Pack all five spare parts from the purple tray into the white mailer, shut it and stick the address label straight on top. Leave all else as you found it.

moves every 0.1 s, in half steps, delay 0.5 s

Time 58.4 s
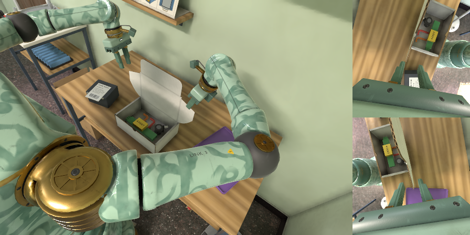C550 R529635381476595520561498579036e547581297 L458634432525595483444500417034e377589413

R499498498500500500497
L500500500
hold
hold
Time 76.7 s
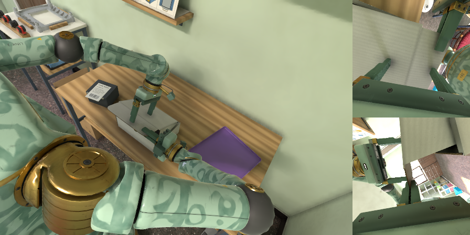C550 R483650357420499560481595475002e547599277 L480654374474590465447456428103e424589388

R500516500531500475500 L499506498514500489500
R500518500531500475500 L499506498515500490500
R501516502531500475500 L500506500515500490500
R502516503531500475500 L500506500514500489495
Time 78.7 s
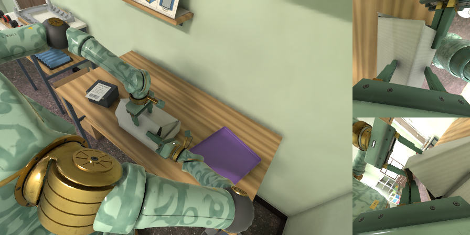C550 R488661363419500559545564562002e543611279 L482658377507599511441513420072e414584398

R496496498502500499512
R496496495
R507498489
R522498483
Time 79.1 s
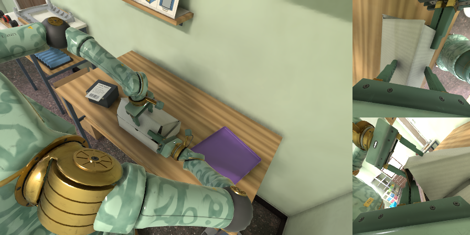C550 R489661364419500559548558566002e543611280 L483658378511598515442518421072e414583398

R543500471
R562502468496502501500
R575504501484508500500
R580508546473512498500
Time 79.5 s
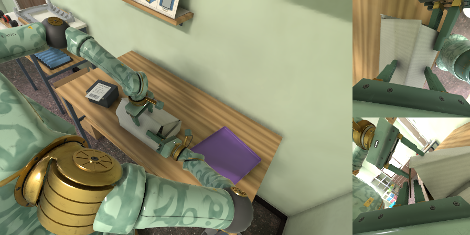C550 R488661363419500559549557566014e543611279 L483658378511598514442518421072e414583398

R577508574469516497500
R570508587468520495500
R561508595468524492500
R552512600470524491500
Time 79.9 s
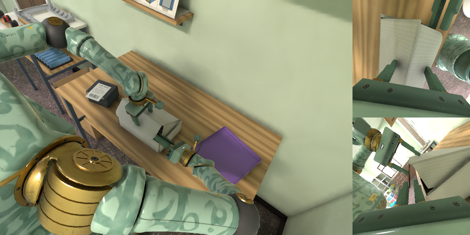C550 R499661358420502560550559563014e544608275 L483658378511598514442518421072e414583398

R542518600470524491500
R529528597470524491500e485486581
R513540590471522492500
R499550572474518493500
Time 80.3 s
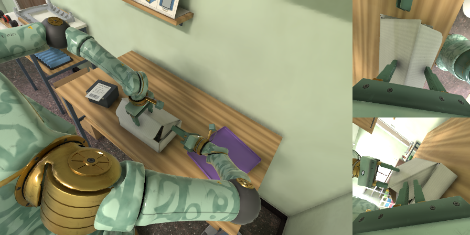C550 R516663374429519567558570542014e545605282 L483658378510598514442518421072e414583398

R492548537483512495500
R488538504493506498500
R490524490
R492512493
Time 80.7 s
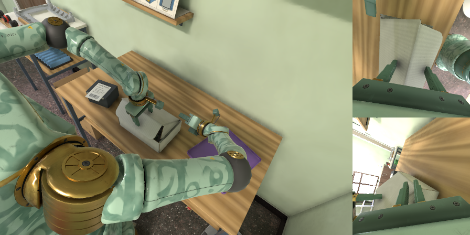C550 R524668395442538572567573515014e543603298 L483658378510598514442518421072e414583398

R496506495
hold
hold
hold
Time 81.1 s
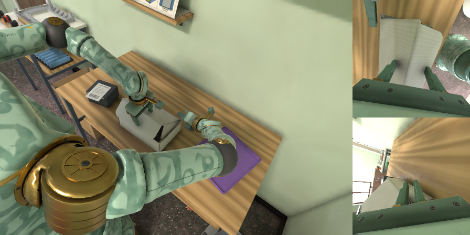C550 R522677401448547571569572503014e538605308 L483658378510598514442518421072e414583398

L505502506505500496497
L510502512511500494500
L512504516518498488493
L515508519526498482488
L510516512531500478500
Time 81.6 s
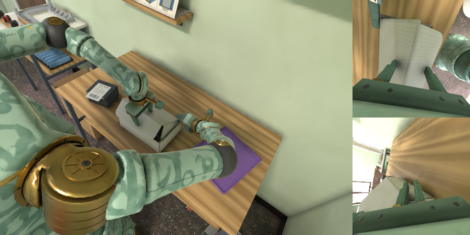C550 R521679401448547571569572503014e538606307 L483658378511598514442518421072e414583398

L502522503531500478500
L497528493522500483500
L493532488509500493524
L486526483492500506500
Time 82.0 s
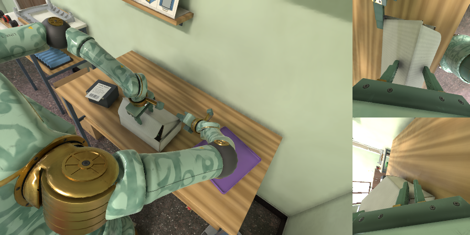C550 R522678401448547571569572503014e538606307 L484659380515597521443526422063e414583398

L480518475477500516540
L479516471472500520522
L479522471474500518510
L482534474478500515500
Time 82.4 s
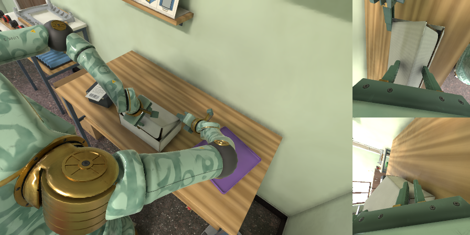C550 R522678401448547571569572503014e538606307 L485663380528588539449548429058e415585397

L488538482486500511500
L490536488491500507500
R500498500 L495528494495500504500
L499518498
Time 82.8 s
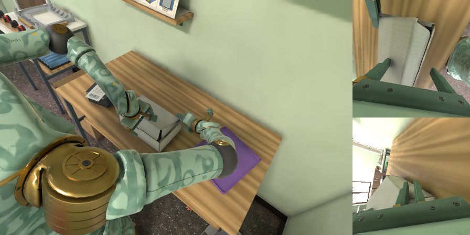C550 R521678401448547571569572503014e538606307 L482667376521593529446536424105e415588397

L499510498
hold
hold
L499504498
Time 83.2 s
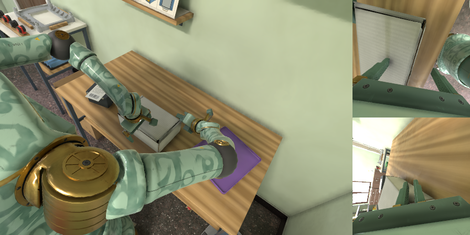C550 R521679401448547571569572503014e538606307 L479675372513598518443522421110e414593396

hold
hold
L499492498
R500496500 L496478501498500501493
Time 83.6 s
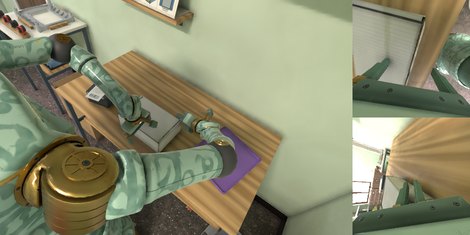C550 R521679401448547571569572503014e538606307 L479677372512598518443522421110e415595395

R506484498 L480460511503500495500e482462522
R510468497 L459452522511498488485
R505450491501498492500 L435468537519498482500
R497440487501496482504 L418488551525496477484
R482454484500494472500 L410498557530494476500
R465476482501490466507 L408502558531494478484
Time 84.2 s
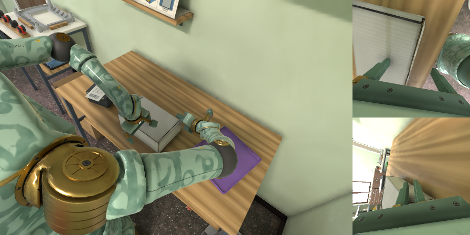C550 R521679401448547571569572503014e538606307 L479676372512598518443521421107e414593396

R463490483501488463500 L410506557532494479500
R469496487501490463500 L414508556532492482486e417544518
R472498487501490463500 L417508553532490482500e397574508
R473496486500490464500 L422510550533488484489e388590495
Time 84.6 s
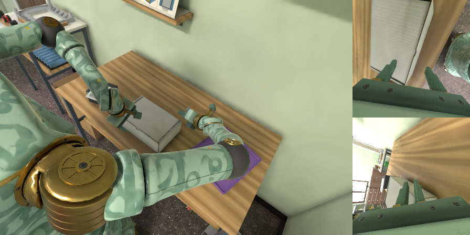C550 R523669399450550571574567504014e543597303 L466669380524592531449539424072e403586405

R474492487498490463500 L425512544534488485500e395586481
R474488487498490463503 L429510539537488486497e417568477
R477486488497490464500e475434546 L435508531537490486500e435558473
R480484488497492467500e479452532 L440508525536490487500e438556467
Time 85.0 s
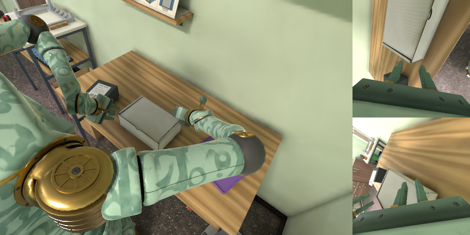C550 R516666396461562568589545510021e545586302 L446670393536577552461563433042e385591411

R483488488496494475500e485470520 L444506519536488487500e446552464
R488492492498496484500 L446504515534488485500e460546466
R496498495498498491500 L452504510533490487500
L458504508530492489500
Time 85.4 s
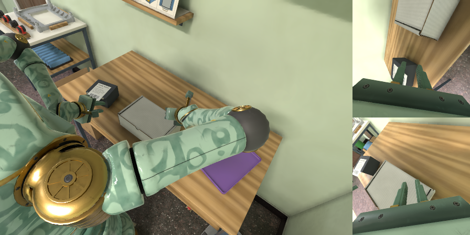C550 R510664393474571565597519517024e543573310 L430672403539557573475582449028e363608408

R498498501 L470502504519496492500
L482500499512498496500
L492498499506498498500
L497500500
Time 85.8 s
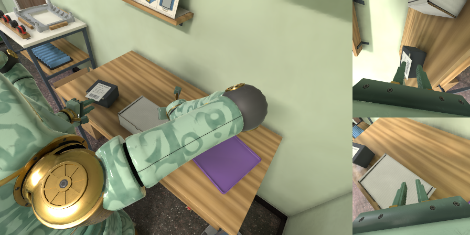C550 R506662390485576563598501522024e539565315 L418673408536532588488595471028e352618401

hold
hold
hold
hold
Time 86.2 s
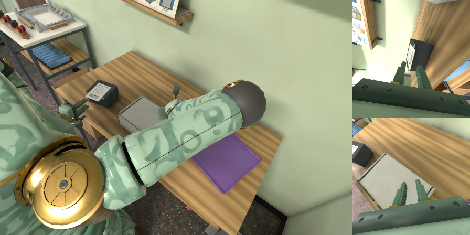C550 R506662390486577562598500522024e539564316 L411674409534515593495599486028e347624397

hold
L501500502
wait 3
L506500513
L511502527500500500497
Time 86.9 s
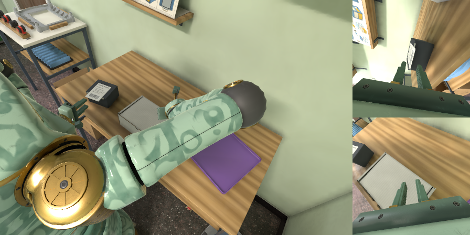C550 R506662390486577562598500522024e539564316 L410674409534514593495599487028e347624396

L512502531
L511502532e517484515
L511502532
L511502530
L507502518
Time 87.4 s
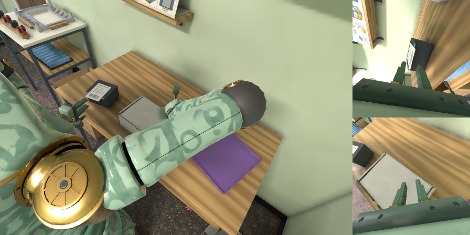C550 R506662390486577562598500522024e539565316 L411674410534514593495599487028e348624397

hold
hold
L500498500500500500475
hold
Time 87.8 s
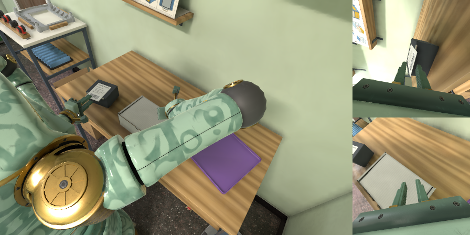C550 R506662390486577562598500522024e539564316 L414675417534514593495599487025e351620400

hold
hold
hold
hold
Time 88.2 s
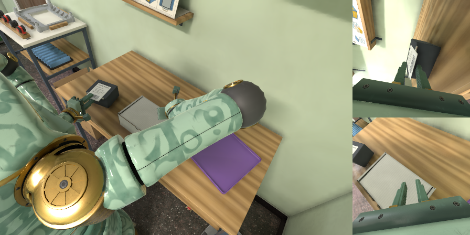C550 R506662390486577562598500522024e539565316 L415675420534514593495599487025e352620400

L499490498
L499478498
L499460498
L502444499e487474513
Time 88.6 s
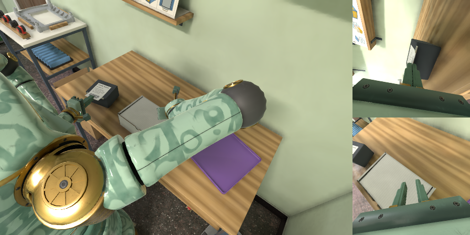C550 R506662390486577562598500522024e539564316 L415675420534514593495599487000e352620401

L511436494e493474513
L526438484500502500500e503482510
L556458468502506499500e531506503
L585484453502510499500e563530496
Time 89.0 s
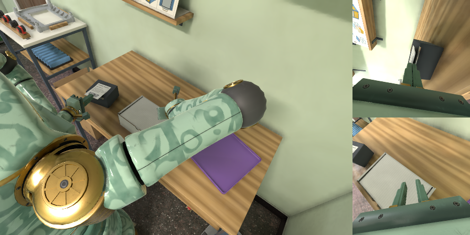C550 R506662390486577562598500522024e539564316 L415672420534514593495599487000e351618401

L600498446500512500500e577538490
L602500444500514500500e581534486
L600500443500514500500e584528484
L600498443500514500500e586522480
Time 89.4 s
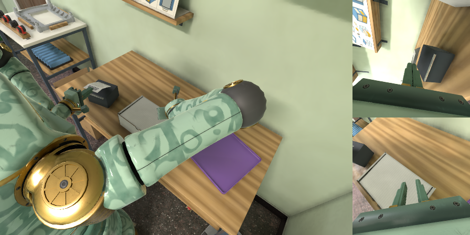C550 R506662390486577562598500522024e539564316 L419659417535515593495599486000e349613404

L600498443500514500500e587516477
L600500443500514500500e588510473
L600500443500514500500e589506470
L597500445500514500500e585500468
